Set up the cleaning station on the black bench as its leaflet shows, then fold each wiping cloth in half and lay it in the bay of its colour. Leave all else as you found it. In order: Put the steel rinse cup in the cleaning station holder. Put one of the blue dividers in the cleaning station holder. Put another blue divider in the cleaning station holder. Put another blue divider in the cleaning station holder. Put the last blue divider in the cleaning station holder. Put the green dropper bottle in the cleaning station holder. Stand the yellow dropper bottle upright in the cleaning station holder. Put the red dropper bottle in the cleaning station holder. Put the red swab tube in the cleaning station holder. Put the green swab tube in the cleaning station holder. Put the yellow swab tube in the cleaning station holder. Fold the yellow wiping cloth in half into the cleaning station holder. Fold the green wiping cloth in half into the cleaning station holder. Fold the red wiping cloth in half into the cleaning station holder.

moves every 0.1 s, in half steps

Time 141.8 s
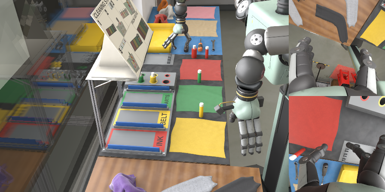C536 R543741713498599483402495481049t500466645i523603629m500533646r477603629e607638702 L566681445499600500483500599126t500576645i523426647m500426647r477426647e640595436

R530498532515468500500
R530498532516470501500
R530498532516470503500
R529498530512470502500
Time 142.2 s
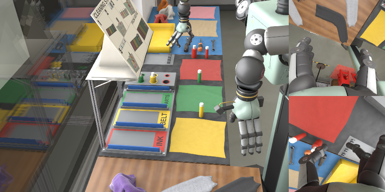C536 R549741720500600494409498458049t500466645i523603629m500533646r477603629e610633701 L566681445499600500483500599126t500576645i523426647m500426647r477426647e640595436

R529500530510468501500
R523502526508468502500
R522502524504468501500
R521502521502466501500
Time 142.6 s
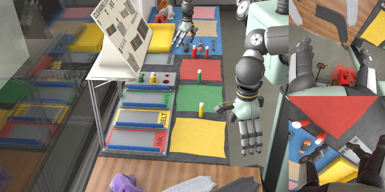C536 R554741726500600500422500437049t500466645i523603629m500533646r477603629e612629701 L567681445499600500483500599126t500576645i523426647m500426647r477426647e640595436

R521504519500466500500
R519502519500466500500
R519502520502466501500
R521504521502466501500
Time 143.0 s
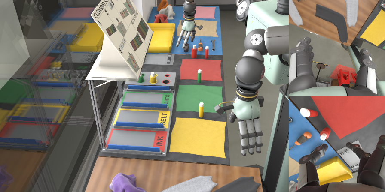C536 R558742731500600500442500419049t500466645i523603629m500533646r477603629e612627700 L566681445499600500483500599126t500576645i523426647m500426647r477426647e640595436

R521504519499466502500
R519502519499468502500
R519502520500466500500
R519504519500466500500
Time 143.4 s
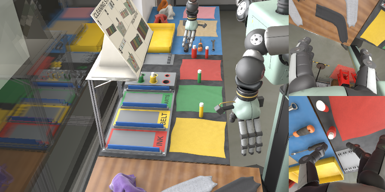C536 R562743736500600500465500406049t500466645i523603629m500533646r477603629e611626700 L567681445499600500483500599126t500576645i523426647m500426647r477426647e640595436

R517504518502468501500
R516500515502476501500
R512500510500482500500
R508500502
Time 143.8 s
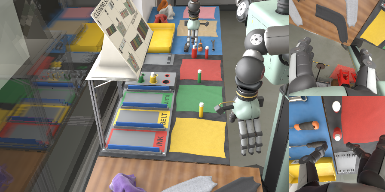C536 R565744739500600500484500401049t500466645i523603629m500533646r477603629e610625699 L567681445499600500483500599126t500576645i523426647m500426647r477426647e640595436

hold
hold
hold
Rt500493502i500496503m500506502r500496503
Rt500480504i500487510m500516503r500487510
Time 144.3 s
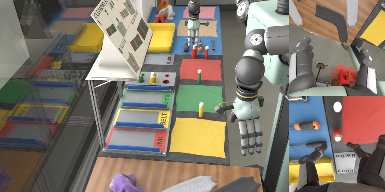C536 R565744739500600500485500401056t500463646i523600631m500536648r477600631e610625699 L566681445499600500483500599126t500576645i523426647m500426647r477426647e640595436

Rt500467502i500478514m500530502r500478514
Rt500468499i500477513m500530499r500477513
Rt500474497i500483509r500483509
Rm500514497
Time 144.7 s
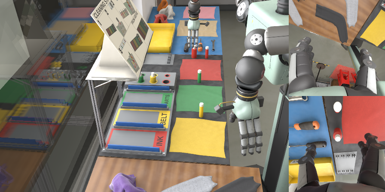C536 R565744739500600500485500401122t500428647i523576646m500568648r477576646e610625699 L566681445499600500483500599126t500576645i523426647m500426647r477426647e640595436

Rt500493498
hold
Rt500502499i500498500m500499500r500498500
R502502499t500505500i500495500m500494500r500495500
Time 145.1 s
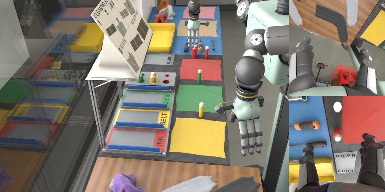C536 R565744739500600500485500401126t500426646i523572647m500572647r477572647e610625699 L566681445499600500483500599126t500576645i523426647m500426647r477426647e640595436

R504506499t500508500i500492500m500491500r500492500
R505510497t500509499i500490499m500490499r500490499
R506514495t500509499i500490499m500490499r500490499
R506516495t500508499i500490499m500490499r500490499
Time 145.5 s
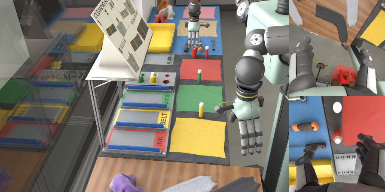C536 R566747739500600500485500401104t500437645i523560646m500559646r477560647e610627700 L566681445499600500483500599126t500576645i523426647m500426647r477426647e640595436

R506516495499498502500t500507500i500490500m500490500r500490500
R503516497t500506499i500490500m500490500r500490500
R503516497t500507499i500489500m500489500r500489500
R505516497t500508499i500489500m500489500r500489500
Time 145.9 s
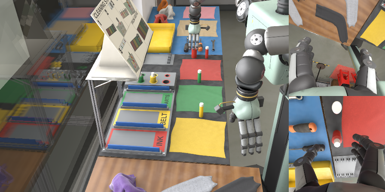C536 R566752738500600500485500401084t500445645i523547646m500546646r477547646e610629700 L567681445499600500483500599126t500576645i523426647m500426647r477426647e640595436

R505516497t500509500i500488500m500488500r500489500
R502516499t500509500i500494500m500494500r500494500
R502516499t500510500i500495500m500495500r500495500
R502516499t500510500i500496500m500496500r500495500
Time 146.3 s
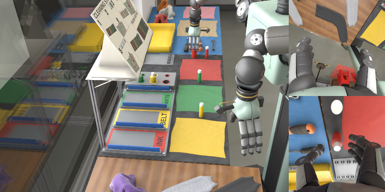C536 R566756738500600500485500401066t500454645i523538646m500538646r477538646e609631701 L566681445499600500483500599126t500576645i523426647m500426647r477426647e640595436

R502516499t500510500i500496500
R502516499t500501500m500497500
R502516499t500506500i500495500m500495500r500495500
R502512499t500502500i500499500m500500501r500499500
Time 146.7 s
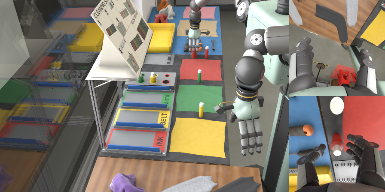C536 R566760738500600500485500401055t500461645i523534646m500533646r477534646e608634701 L566681445499600500483500599126t500576645i523426647m500426647r477426647e640595436

R502508499t500503500i500499500m500499500r500499500
Rt500502500i500501500m500502500r500502500
Rr500501500
Rr500501500
hold
Rt500502500i500498500m500498500r500498500
Rt500505500i500495500m500495500r500495500
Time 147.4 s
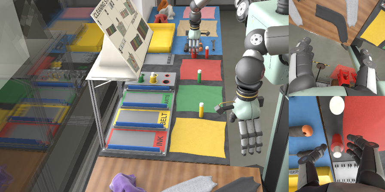C536 R566760738500600500485500401054t500463645i523534646m500535647r477534646e607634702 L566681445499600500483500599126t500576645i523426647m500426647r477426647e640595436

hold
Rt500505500i500495500m500495500r500495500
Rt500505500i500495500m500495500r500495500
Rt500505500i500495500m500495500r500495500
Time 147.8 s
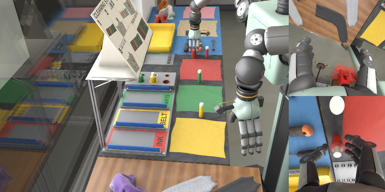C536 R566760738500600500485500401043t500468645i523528646m500529647r477528647e607634702 L566681445499600500483500599126t500576645i523426647m500426647r477426647e640595436

Rt500505500i500495500m500495500r500495500
Rt500505500i500495500m500495500r500495500
Rt500505500i500495500m500495500r500495500
Rt500505500i500495500m500495500r500495500
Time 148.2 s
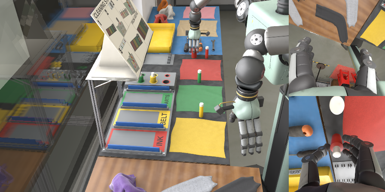C536 R566760738500600500485500401032t500474645i523522646m500523647r477522646e607634702 L566681445499600500483500599126t500576645i523426647m500426647r477426647e640595436

Rt500501500i500495500m500499500r500495500
Rt500499500i500495500r500495500
Ri500495500m500500499r500495500
Ri500495500r500495500
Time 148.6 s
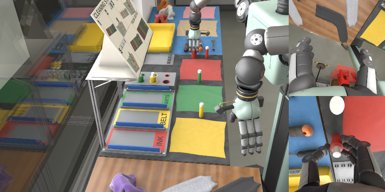C536 R566760738500600500485500401032t500473645i523516646m500524647r477517647e607634702 L566681445499600500483500599126t500576645i523426647m500426647r477426647e640595436

Ri500495500r500495500
Ri500495500r500495500
Ri500495500r500495500
Ri500495500r500495500
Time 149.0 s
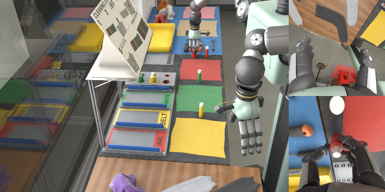C536 R566760738500600500485500401033t500473645i523511647m500524646r477511647e607634702 L566681445499600500483500599126t500576645i523426647m500426647r477426647e640595436

Ri500495500r500495500
Ri500495500r500495500
Rt500504499i500499499r500500499
Rt500507498i500499498m500498499r500499498
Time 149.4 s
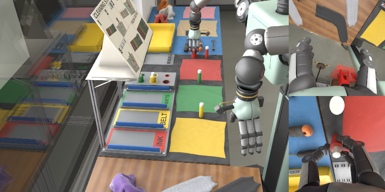C536 R566760738500600500485500401033t500473645i523507647m500524646r477506647e607634702 L566681445499600500483500599126t500576645i523426647m500426647r477426647e640595436

Rt500506498m500498500r500500499
Rt500506499i500498499m500497500r500499500
Ri500497499m500496499
Rt500506498i500496499m500495499r500497499
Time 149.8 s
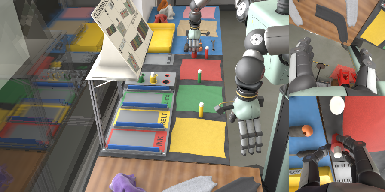C536 R566760738500600500485500401030t500476645i523507646m500524646r477506646e607634702 L566681445499600500483500599126t500576645i523426647m500426647r477426647e640595436

Rt500506498
R501496498m500494499
R501484498
R501470496
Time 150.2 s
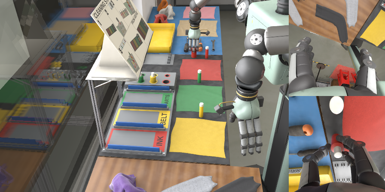C536 R566759738500600500485500401029t500476644i523507646m500523647r477505645e607634701 L566681445499600500483500599126t500576645i523426647m500426647r477426647e640595436

R498458493
R492450485501502498500
R480456471t500507498
R468468455t500508498i500496499m500493498r500498499
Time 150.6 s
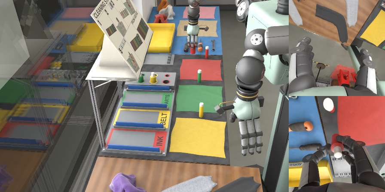C536 R563750733500600500485500401029t500476644i523507646m500523647r477505645e609628700 L567681445499600500483500599126t500576645i523426647m500426647r477426647e640595436

R458476439t500509497i500495498r500497499
R451482428
R448488425m500492498
R444488422
